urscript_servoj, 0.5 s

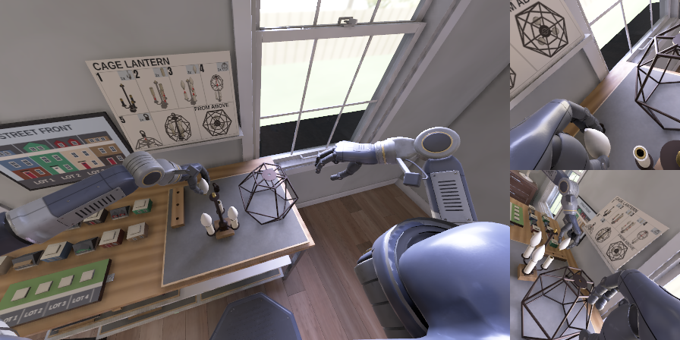R joints 97 57 -60 105 108 -87 -47, 383 -333 314, 22 27 -94, 60 72 35, 36, tips 15 21 124, 23 72 125, 6 72 125, -10 40 66, -21 39 59. L joints 40 83 -95 96 70 -50 40, 522 57 206, -10 -17 -98, -90 43 2, 28, tips 15 -27 124, 24 -70 126, 6 -70 125, -10 -43 56, -22 -42 51. Torso joints 646. Base. Camera 109 -23 706, 65 -19 -74, -28 -96 0
servoj([1.6876, 1.0033, -1.0392, 1.8307, 1.8776, -1.5201, -0.8166]) # right
rq_move(160) # right
set_thumb([0.015, 0.021, 0.124]) # right
set_index([0.023, 0.072, 0.125]) # right
set_middle([0.006, 0.072, 0.125]) # right
set_ring([-0.010, 0.040, 0.066]) # right
set_little([-0.021, 0.039, 0.059]) # right
servoj([0.6941, 1.4422, -1.6610, 1.6675, 1.2199, -0.8670, 0.6908]) # left
rq_move(180) # left
set_thumb([0.015, -0.027, 0.124]) # left
set_index([0.024, -0.070, 0.126]) # left
set_middle([0.006, -0.070, 0.125]) # left
set_ring([-0.010, -0.043, 0.056]) # left
set_little([-0.022, -0.042, 0.051]) # left
set_torso([0.646])
set_base([0.000, 0.000, 0.0000])

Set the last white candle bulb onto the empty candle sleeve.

rq_move(161) # right
set_thumb([0.016, 0.021, 0.124]) # right
set_little([-0.022, 0.040, 0.059]) # right
servoj([0.6313, 1.4271, -1.6903, 1.7437, 1.1591, -0.8723, 0.7742]) # left
rq_move(219) # left
set_thumb([0.016, -0.039, 0.121]) # left
set_index([0.023, -0.062, 0.124]) # left
set_middle([0.006, -0.065, 0.123]) # left
set_little([-0.021, -0.041, 0.051]) # left
set_base([0.000, 0.000, -0.0001])
